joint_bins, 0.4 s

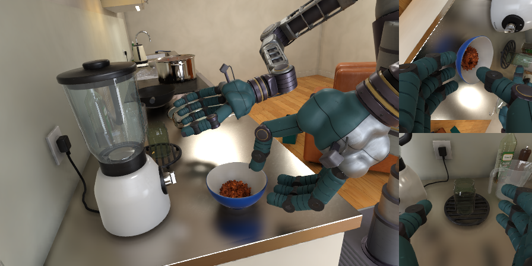R joints 58 99 53 117 -22 -73 4, 817 -138 131, 96 -6 -26, -6 -100 -1, 149, tips 0 -90 232, 37 87 235, 0 87 235, -37 87 235. L joints 26 44 1 119 107 22 -1, 685 213 106, 49 -46 -74, 51 -54 67, 45, tips 0 39 231, 37 -31 233, 0 -34 234, -37 -29 233. Torso joints 305. Camera 896 624 434, -14 -90 -42, -97 20 -11

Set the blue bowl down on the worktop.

131 124 131 147 133 116 121 189 128 128 128 128 128 128 128 128 128 128 128 128 134 104 130 141 96 126 158 70 128 126 128 128 127 128 128 126 129 128 129 129 127
